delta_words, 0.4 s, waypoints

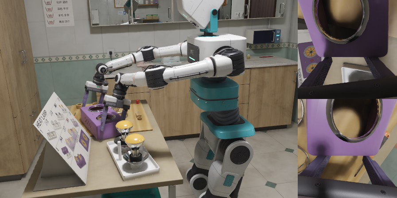R -378 564 1623, -34 94 -9, -82 -34 -46, 85. L -214 567 1306, -27 94 -22, 85 34 41, 85. Base. Camera 625, -1 30 95, 100 4 0

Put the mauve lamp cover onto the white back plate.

R right 5 up 17 near 18 tipnear 1 ccw 1 L left 3 up 18 away 11 tipaway 1 ccw 1 close 1 B500500500
